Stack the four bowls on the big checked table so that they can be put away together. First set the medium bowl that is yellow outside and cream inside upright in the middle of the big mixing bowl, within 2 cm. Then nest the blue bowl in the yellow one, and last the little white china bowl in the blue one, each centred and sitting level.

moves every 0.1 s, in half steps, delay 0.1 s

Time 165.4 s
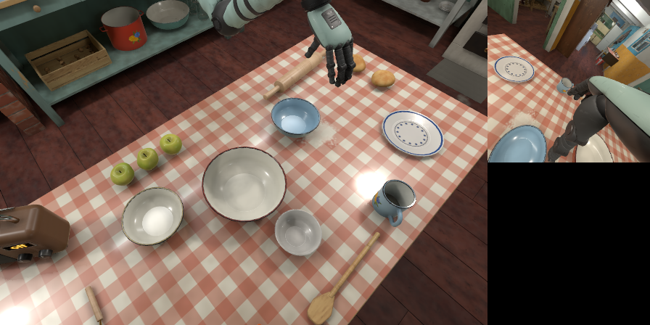C558 R551604387500600500566500425096t515488623i526605624m505606625r484606622l460602603e487609447

hold
R500494500
R500480500e500482500
R500464500e500464500
R500454500e500456500
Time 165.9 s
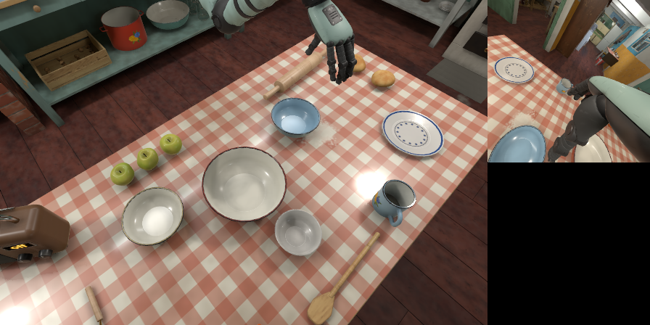C558 R550601387500600500566500425096t515488623i526605624m505606625r484606622l460602603e488607447

R500454500e501456498
R500458500e500458500
R500470500e497464503
R500486500
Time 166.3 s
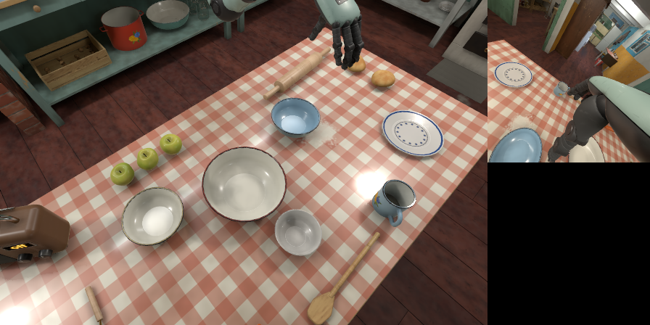C558 R551591387500600500566500425096t515488623i526605624m505606625r484606622l460602603e488597447

R500498500
hold
hold
hold
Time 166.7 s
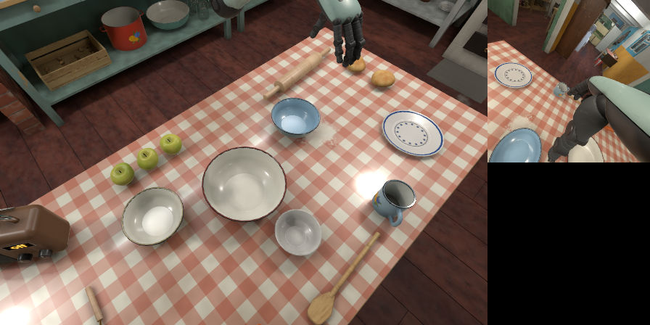C558 R551590387500600500566500425096t515488623i526605624m505606625r484606622l460602603e487595447

hold
B506495500
B517486500
B529477500
B537470500
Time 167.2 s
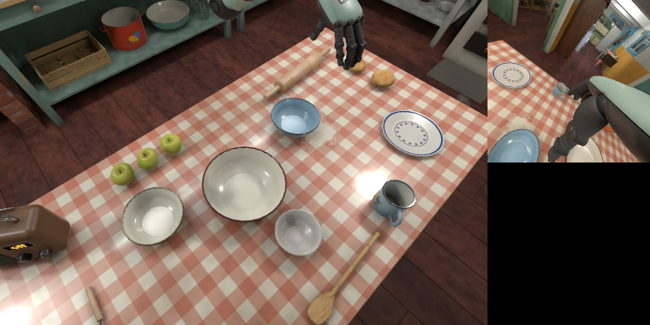C558 R551590383500600500566500425096t515488623i526605624m505606625r484606622l460602603e488595443

B540468500
B537470500
B530476500
B520485500
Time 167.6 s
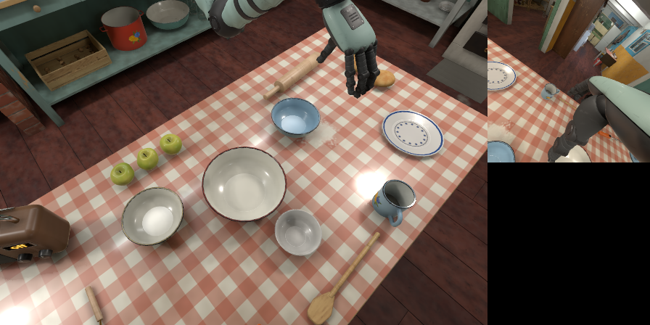C558 R552590361500600500566500425096t515488623i526605624m505606625r484606622l460602603e489595422

B508494500
hold
hold
hold
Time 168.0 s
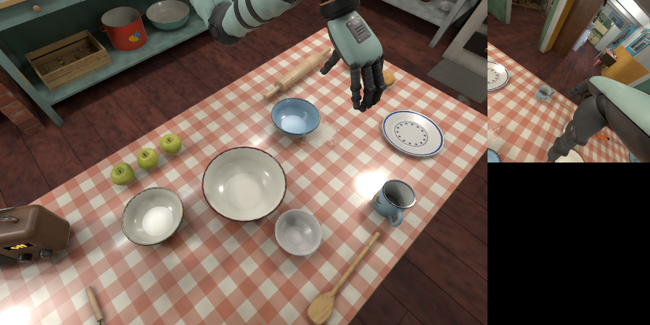C558 R552590355500600500566500425096t515488623i526605624m505606625r484606622l460602603e489595415

hold
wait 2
Rr501490501l500498501
Rr504458494l505476507
Rr505437467l511447495
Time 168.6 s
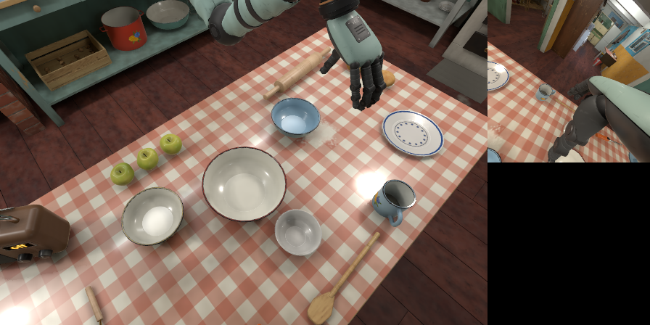C558 R552590355500600500566500425096t515488623i526605624m505606625r485599623l461600604e489595415

Rr503449447l512440467
Rr501478457l507462454
Rr500496480l501490466
Rr500499494l499502485
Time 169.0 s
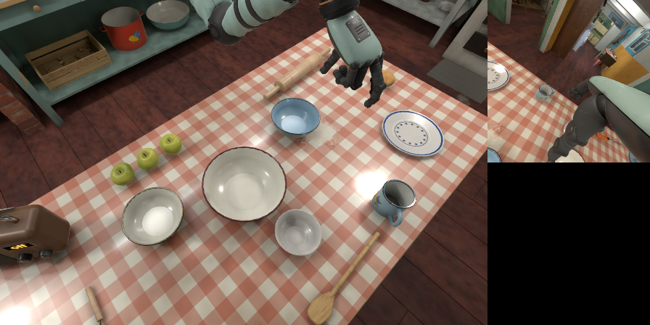C558 R552590355500600500566500425096t515488623i526605624m505606625r489540572l473536570e489595415

Rr500501495l500501494
R497504497m500499500r500501496
R493510490499502498500
R483520481497504497500t500501500i500499500l500500499
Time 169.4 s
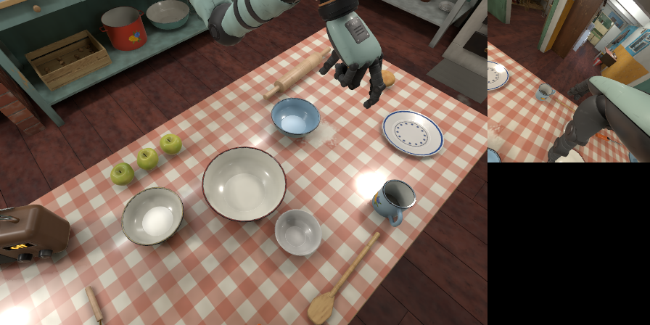C558 R552591354500600500566500425096t515488623i526605624m505606625r489540566l473538560e489595415

R473532470495506495500t500508502i500496501m500497500r500500499l500500498
R461544460494508492500t500501500i500499500m500498500r500501500l500500499
R449554452492512492500t500502501i500497501m500496500r500501500
R439558450490512491500t500503501i500496501m500499500r500500501l500500501
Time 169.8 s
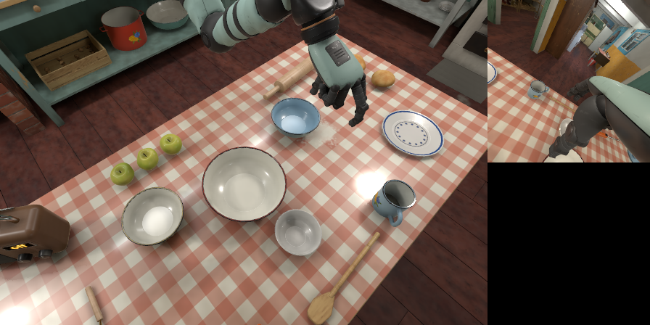C558 R546597348504600496563495422096t515492624i526603625m505604625r489540566l473538559e483601416

R435556451488512490500t500512502i500494501m500496500r500500499l500500499
R431556456488514490500t500502500i500499500m500498500r500499500l500500501
R426556459488514492500t500502499i500498499m500495500
R422554461488514492500t500500499i500497499m500495500l500500501
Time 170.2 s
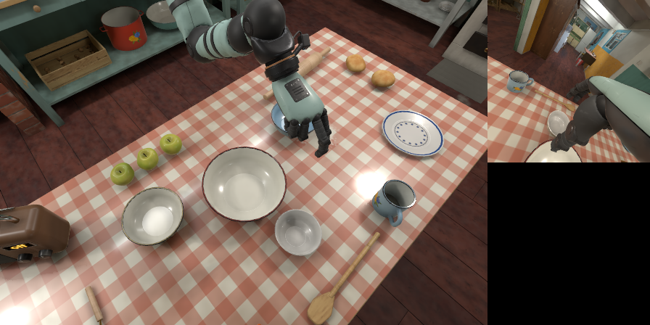C558 R530611336511598486553483417086t515498625i525598626m505600625r489540566l473537559e471612419

R419552465488514492500t500503500m500495500
R414550472488514492500t500505500i500495500m500495500
R415548478488514492500i499494500m500495500
R412546481486516492500t500504500i499494500m500495500
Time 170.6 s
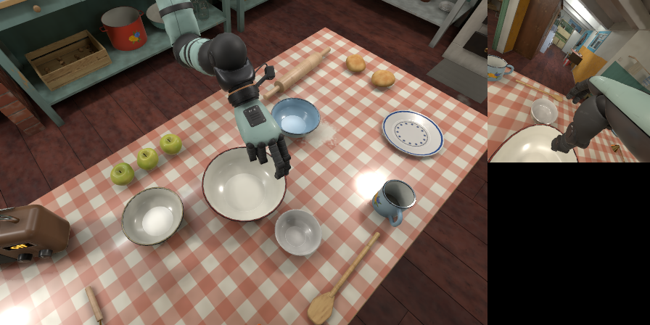C558 R512623329515596476542472414077t515501625i525593625m505593625r489540566l473537560e458621425

R411544485485516494500t500504500i500495500m500495500
R408540493485516496500t500504500i499494500m500495500
R407536499485516496500t500504500m500495500
R405536504485516496500t500504500i499494500m500495500
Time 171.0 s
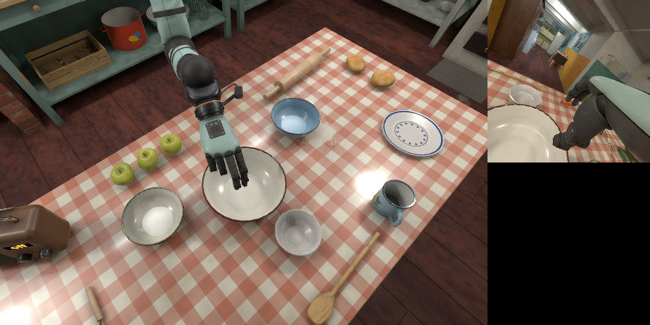C558 R492632326515592463530460413065t515506625i524585625m505587625r489540566l473537560e448629436

R406532509485516496500t500504500m500495500
R406530515487518496500t500504500i499495500m500495500
R407528522484518498500t500504500i500496500m500495500
R408524526484518500500t500507500i500495500m500495500
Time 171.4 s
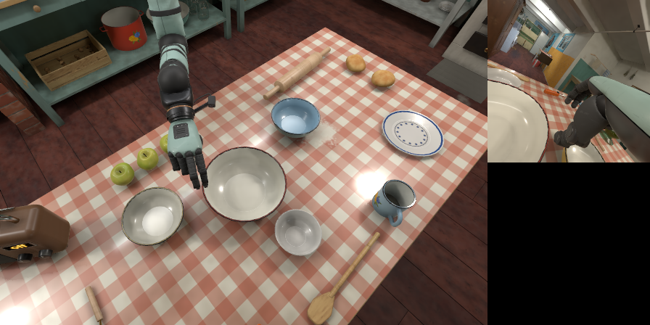C558 R470638328513586451517450415055t515510625i523579625m505581625r489540566l473537560e440635450

R408522532484518500500t500504500i500495500m500495500
R416518532484516500500t500504500i500495500m500495500
R422520534485516500500t500504500i500496500m500495500
R434520527487514501500t500504500i500496500m500495500
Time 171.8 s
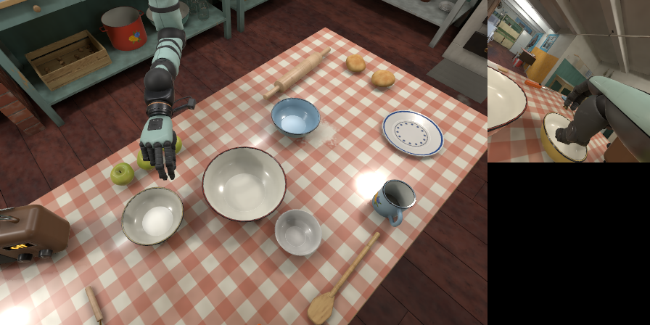C558 R453643334507580441508441420044t515515625i523574625m505575625r489540566l473537560e435637466

R448524521491512502500t500505500
R466522509494508500500t500505500
R485520500t500505499i500498500m500498499
R495512496t500511498i500494499m500494499r500501498l500500498
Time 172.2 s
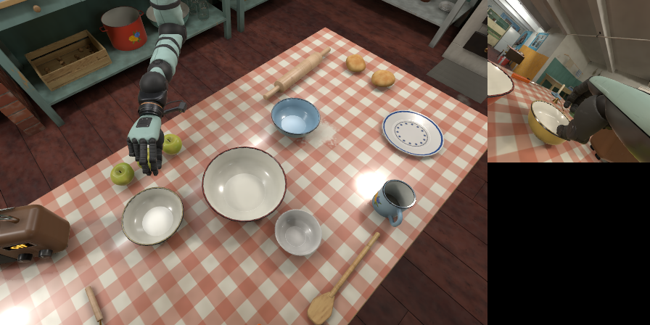C558 R441647339502576435501435424034t515521625i523570625m505571625r489540566l473537560e435637475

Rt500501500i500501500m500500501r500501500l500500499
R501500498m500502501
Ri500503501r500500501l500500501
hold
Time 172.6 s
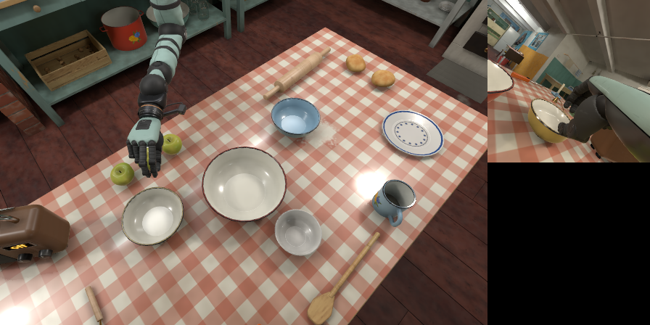C558 R440649338501576434501434424030t515525624i523570625m505570626r489541566l473537559e435637474

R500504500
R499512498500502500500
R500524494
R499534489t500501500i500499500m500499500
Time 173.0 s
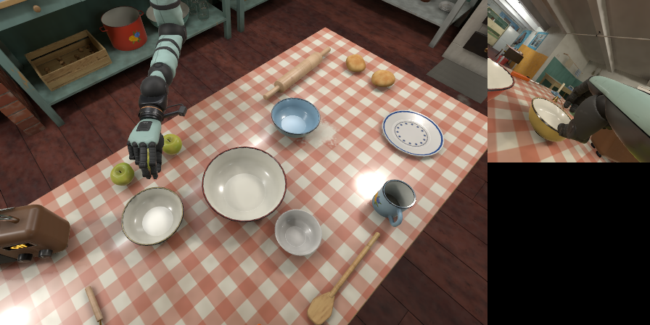C558 R440650338501576434501434424032t515524624i523570626m505570626r489540566l473537559e435637474

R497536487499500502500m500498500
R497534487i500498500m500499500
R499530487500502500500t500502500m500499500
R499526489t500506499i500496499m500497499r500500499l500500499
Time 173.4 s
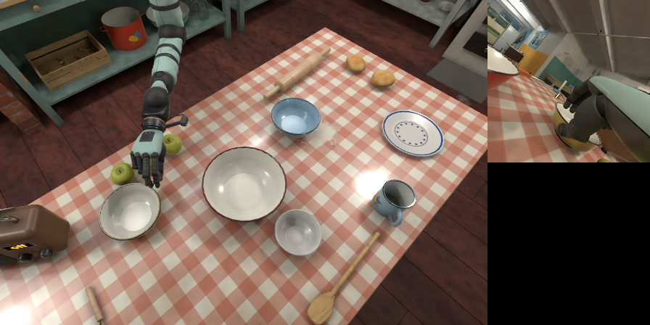C558 R439658335500575434501434425029t515524624i522568626m505569626r489540566l473537559e435637472

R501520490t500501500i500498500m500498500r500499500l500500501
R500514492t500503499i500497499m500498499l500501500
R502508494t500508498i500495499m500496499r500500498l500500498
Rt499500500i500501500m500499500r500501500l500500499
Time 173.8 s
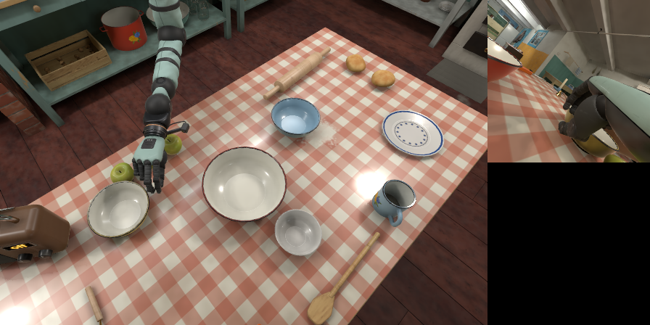C558 R440662333500575434500434425022t516528624i522565625m505566625r489540566l473538560e435637470

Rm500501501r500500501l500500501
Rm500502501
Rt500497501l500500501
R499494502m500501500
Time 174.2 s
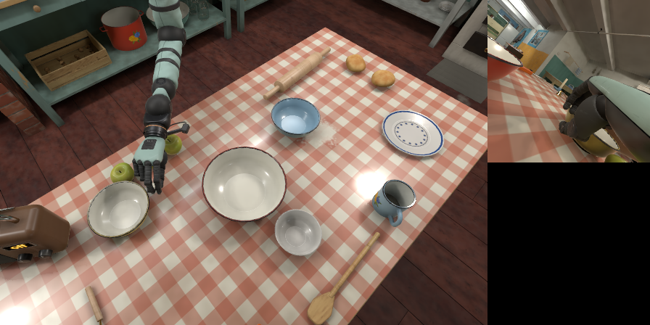C558 R440663333500576434500434424023t515528624i522566625m505566625r489540566l473538560e435637469

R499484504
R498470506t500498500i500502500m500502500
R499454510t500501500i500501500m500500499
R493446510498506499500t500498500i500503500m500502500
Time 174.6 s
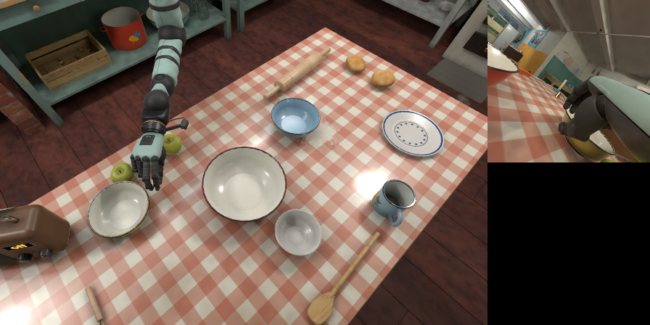C558 R439658334500576434500434424027t515526625i522568625m505568625r489540566l473538560e435637470

R486448506498516499500m500502500
R479460502498524499500
R472478503498530499500
R471496508498534499500
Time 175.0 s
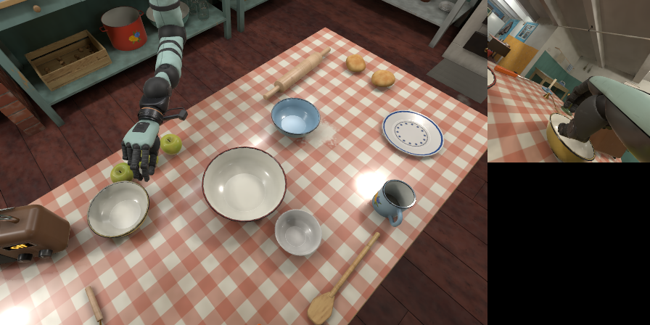C558 R435648335491575434489433426030t515525625i523570625m505569625r489540566l473538560e435637471

R473506515500536500500
R474520518502534501500
R475536516504530501500i500499500
R477542506504520501500
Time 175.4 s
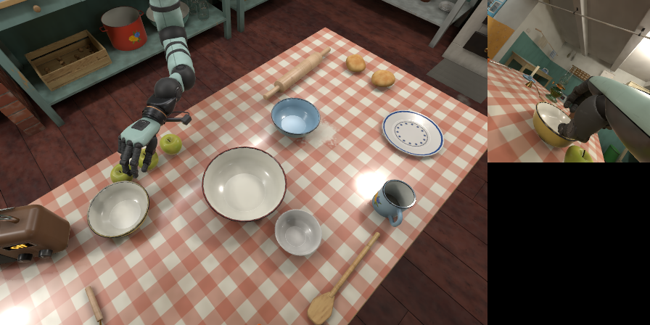C558 R429650339475575438471434431030t515524625i523570625m505570625r489540566l473538560e436637469

R484542489t500501500i500500501
R488538482t500502500i500501500
R492532485t501507498i500497499m500497499r500500499l500500499
R495524488t500502500i500497500m500498500r500501500l500499500
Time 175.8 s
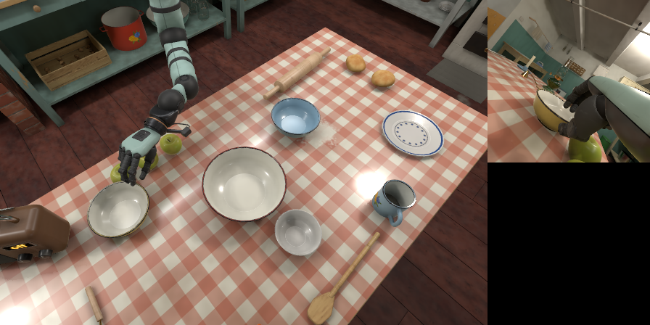C558 R425658337472576441467434432029t515525625i523570626m505570625r489540566l473538560e437637465

R496518491t500502500i500499500m500499500
R498510493t501509498i500496499m500497499r500500498l500500499
R499504498t500499500i500499500m500499500r500499500l500501500
hold
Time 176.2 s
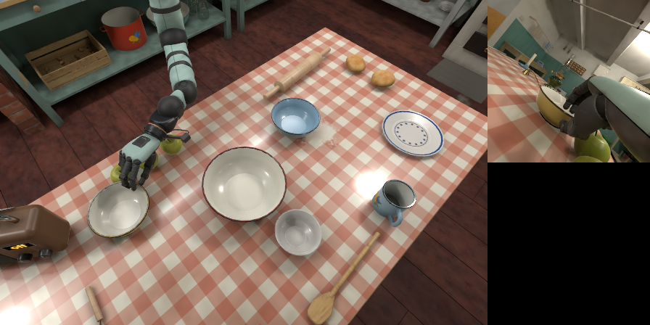C558 R424662335472576441467435432018t516533623i522566625m505566624r489540565l473537559e437637464

Rr500500501
hold
Rt500503500i500496500m500497500
Rt500504500i499495500m500496500
Rt500504500i499495500m500496500
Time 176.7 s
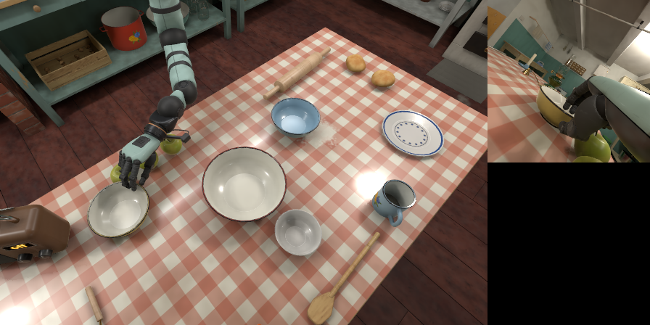C558 R424663335472576441467435432021t515529624i522564626m505565625r489540566l473538560e437637464

Rt500503500i499494500m500496500
Rt500503500i499494500m500496500
Rt500503500i499494499m500496500
Rt500503500i499494499m500496500
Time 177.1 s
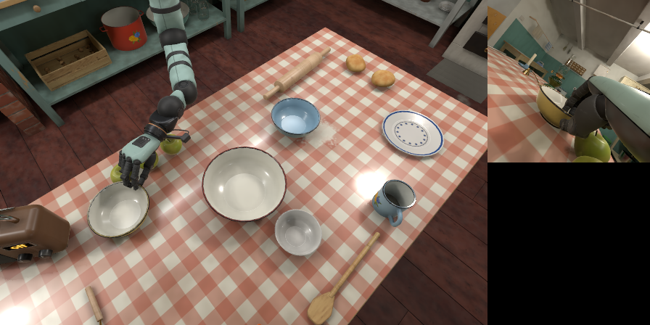C558 R424663335472576441467435432011t515533624i521558626m505560625r489540566l473538560e437637464

Rt500503500i500499499m500496500
Rt500504500m500495500
Rt500504500i500501500m500495500
Rt500504500i500501500m500500499
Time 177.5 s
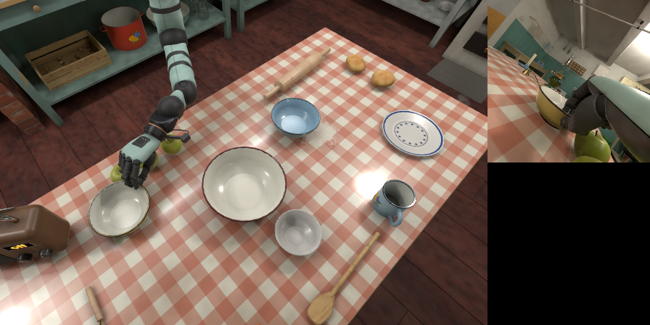C558 R424663335472576441467435432004t515537624i521556625m505555626r489540566l473538560e437637464

Rt501507498i500497499m500496498
Rt502519492i499491497m500490495r500500497l500500498
R500500500t504530485i499485494m500483491
R500494500498502501500t504531483i499484493m500482490r500500497l500500497
R500484500497502503500t505531483i499483492m500481489r500500497
R502464499495500503500l500500498
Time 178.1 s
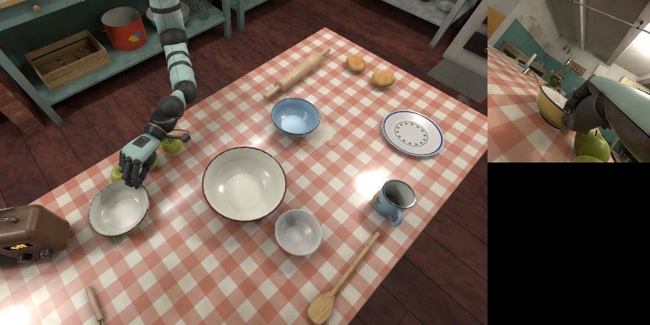C558 R424662335471575441467434433000t515541623i521555625m505555625r489540563l473538557e437637463

R501444498493500502500t503523489i499487494m500485492r500500497l500500498
R505428497493498504500t503525488i499485493m500484491r500500497l500500498
R513418497493496504500t504528486i499483493m500482490l500500498
R532420499493488502500t505532483i498481491m500481488r500501497l500501498
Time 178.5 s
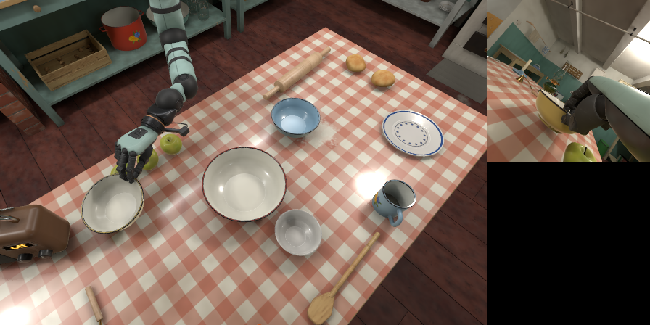C558 R425651335470572438469431435000t515541623i521555625m505555625r489540559l473538555e437637464

R552430498493480502500t505533481i498480490m500480487l500501498
R573450500495472503500m500480488l500501498
R587472502496466501500t505533482r500502499l500501498
R593488508496464501500
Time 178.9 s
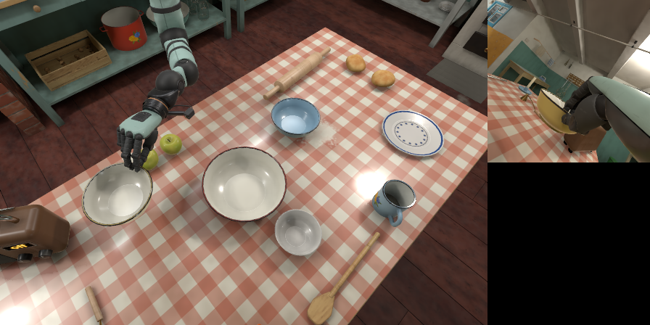C558 R436636334478569431479428434000t515541623i521555625m505554625r488541557l473539552e437637465

R596494514496464501500
R596498521498464499500
R594500527498464499500
R595502533498462499500
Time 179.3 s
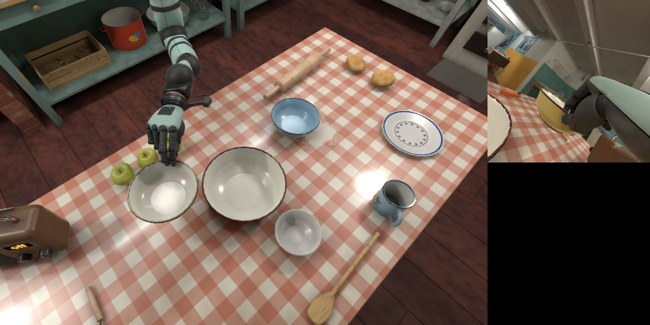C558 R458634337497568427498427432000t515541623i521555625m505554625r488543556l472540551e436637469

R593504539501464498500
R586504543501466498500
R579506545500468500500
R565510541502472501500
